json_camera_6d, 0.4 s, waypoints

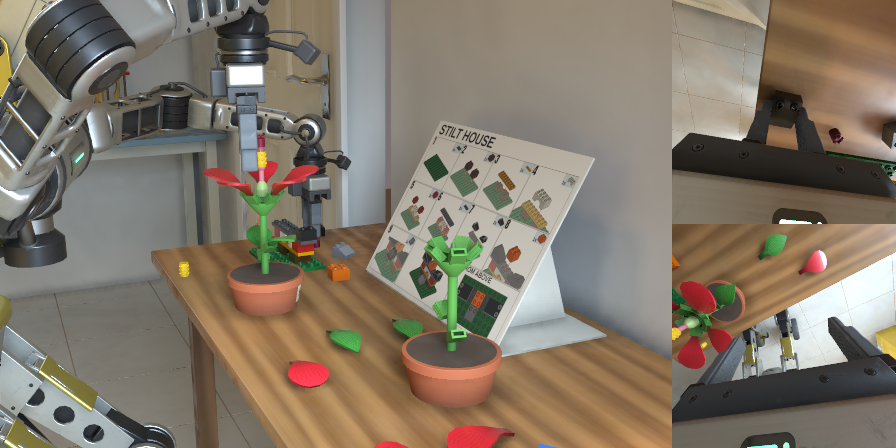R -117 -94 1126, 1 97 26, 13 25 -96, 110. L -51 11 1766, 1 97 26, 38 23 -89, 31. Base. Camera 475, -2 -97 -26
{"right": {"position": [-0.117, -0.094, 1.126], "rotation": [0.992, -0.047, 0.120, 0.128, 0.252, -0.959], "gripper": 0.110}, "left": {"position": [-0.051, 0.011, 1.766], "rotation": [0.924, -0.111, 0.367, 0.383, 0.231, -0.895], "gripper": 0.031}, "base": [0.000, 0.000, 0.000]}

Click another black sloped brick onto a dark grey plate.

{"right": {"position": [-0.117, -0.094, 1.126], "rotation": [0.992, -0.047, 0.120, 0.128, 0.252, -0.959], "gripper": 0.110}, "left": {"position": [-0.060, -0.026, 1.735], "rotation": [0.783, -0.172, 0.598, 0.622, 0.190, -0.760], "gripper": 0.000}, "base": [0.000, 0.000, 0.000]}
